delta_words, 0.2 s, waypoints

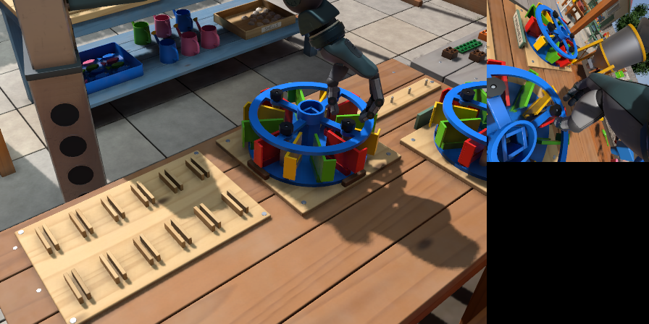R 202 547 815, -7 97 -21, 95 0 -31, 38, tips 15 20 124, 21 73 125, 4 73 125. Base. Camera 680, 0 64 77, 100 0 0

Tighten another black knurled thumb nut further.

R right 1 down 19 away 1 tipaway 0 close 1t500500500i500500500m500500500 B500500500
